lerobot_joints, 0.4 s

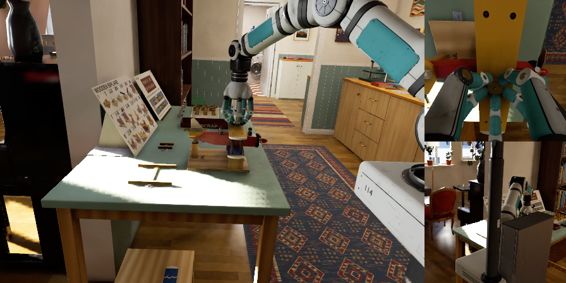R joints 63 49 63 0 67 171, 368 -609 164, 0 0 -100, -59 81 0, 26, tips 0 -21 146, 20 -6 145, 11 17 145, -13 18 145, -19 -7 145. Torso joints 709. Base. Camera 485 437 455, -3 -94 -34, -100 1 4
{"j1.pos": 63.1, "j2.pos": 49.3, "j3.pos": 63.5, "j4.pos": -0.1, "j5.pos": 67.1, "j6.pos": 170.6, "grip.pos": 16, "thumb_x.pos": 0.0, "thumb_y.pos": -20.9, "thumb_z.pos": 145.8, "index_x.pos": 19.6, "index_y.pos": -6.2, "index_z.pos": 145.4, "middle_x.pos": 11.3, "middle_y.pos": 17.1, "middle_z.pos": 145.5, "ring_x.pos": -12.5, "ring_y.pos": 17.6, "ring_z.pos": 145.4, "little_x.pos": -19.2, "little_y.pos": -6.5, "little_z.pos": 145.5, "t1.pos": 709.1, "forward.pos": 0.0, "left.pos": 0.0, "turn_left.pos": 0.0}

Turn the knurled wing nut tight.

{"j1.pos": 63.1, "j2.pos": 49.3, "j3.pos": 63.4, "j4.pos": -0.2, "j5.pos": 67.2, "j6.pos": 160.6, "grip.pos": 19, "thumb_x.pos": 0.0, "thumb_y.pos": -23.6, "thumb_z.pos": 146.5, "index_x.pos": 21.8, "index_y.pos": -7.2, "index_z.pos": 146.2, "middle_x.pos": 13.5, "middle_y.pos": 18.4, "middle_z.pos": 146.3, "ring_x.pos": -13.3, "ring_y.pos": 18.5, "ring_z.pos": 146.5, "little_x.pos": -21.5, "little_y.pos": -6.8, "little_z.pos": 146.3, "t1.pos": 709.1, "forward.pos": -0.1, "left.pos": 0.0, "turn_left.pos": 0.0}
